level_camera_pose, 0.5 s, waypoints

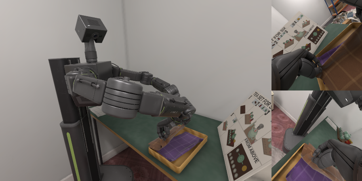R 114 394 523, 4 100 -4, -66 5 75, 0, tips 16 36 102, 19 46 104, 5 34 103, -9 36 47, -18 35 43. L 261 394 651, 3 100 -3, -65 5 76, 0, tips 15 -34 103, 20 -45 104, 5 -37 105, -8 -36 47, -18 -35 43. Base. Camera 483, -2 27 96, 100 6 0
R528598381504600496434505575000t500500500i500500500m500500500r500500500l500500500 L565599413503600497435505576000t500500500i500500500m500500500r500500500l500500500 B500500500

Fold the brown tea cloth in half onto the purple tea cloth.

R533604376510599490435514575000t500522488i498489495m498490493l500499500 L570604407509599490435513575000t502475487i498509496m498512492r500501500
